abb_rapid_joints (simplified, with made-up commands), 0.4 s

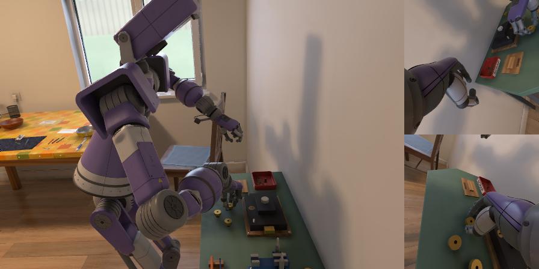R joints 43 47 -67 120 31 -50 17, 333 -57 21, 0 0 -100, 60 80 0, 18, tips 16 31 123, 24 64 124, 7 64 125, -10 40 63. L joints 16 83 -32 131 22 -26 30, 390 248 137, 34 6 -94, -71 67 -22, 10, tips 18 -29 107, 18 -64 108, 6 -44 74, -10 -41 66. Torso joints 493. Base. Camera 266 -961 686, -2 92 -38, 100 -1 -6
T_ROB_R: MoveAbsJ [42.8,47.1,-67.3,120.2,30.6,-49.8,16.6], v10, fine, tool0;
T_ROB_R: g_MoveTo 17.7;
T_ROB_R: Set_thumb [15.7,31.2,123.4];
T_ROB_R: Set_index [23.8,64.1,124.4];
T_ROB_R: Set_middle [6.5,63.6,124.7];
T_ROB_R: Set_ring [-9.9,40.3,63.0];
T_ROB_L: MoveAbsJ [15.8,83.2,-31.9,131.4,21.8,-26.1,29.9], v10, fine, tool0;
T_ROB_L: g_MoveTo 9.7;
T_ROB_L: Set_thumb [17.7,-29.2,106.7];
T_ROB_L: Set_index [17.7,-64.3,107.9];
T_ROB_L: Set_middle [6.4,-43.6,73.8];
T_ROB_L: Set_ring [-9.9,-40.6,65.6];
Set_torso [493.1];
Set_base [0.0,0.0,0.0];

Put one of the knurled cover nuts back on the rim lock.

T_ROB_R: MoveAbsJ [44.3,48.1,-66.2,124.0,32.4,-53.1,17.5], v60, fine, tool0;
T_ROB_R: g_MoveTo 2.3;
T_ROB_R: Set_thumb [16.3,49.6,117.9];
T_ROB_R: Set_index [22.4,55.3,122.4];
T_ROB_R: Set_middle [5.3,52.7,120.8];
T_ROB_R: Set_ring [-9.9,40.3,58.9];
T_ROB_L: Set_thumb [17.7,-28.6,106.6];
T_ROB_L: Set_index [17.7,-64.2,107.9];
T_ROB_L: Set_middle [6.3,-43.7,74.0];
T_ROB_L: Set_ring [-9.9,-40.6,65.1];
